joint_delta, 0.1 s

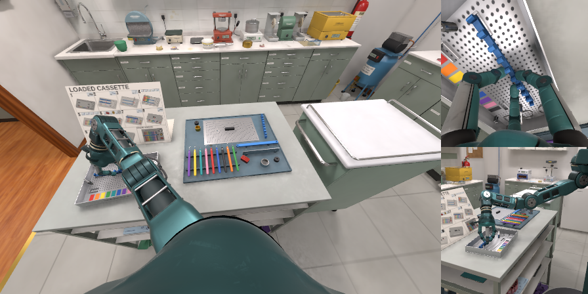R joints -46 62 42 41 -99 101, 431 474 24, 0 1 -100, 69 -72 -1, 23, tips 0 -25 153, 9 5 153, -21 12 153. Torso joints 580. Base. Camera 106 3 609, 63 2 -78, 3 -100 0

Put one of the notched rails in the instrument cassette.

R500500501500500500485t500501499i492495495m501499500 B500500500
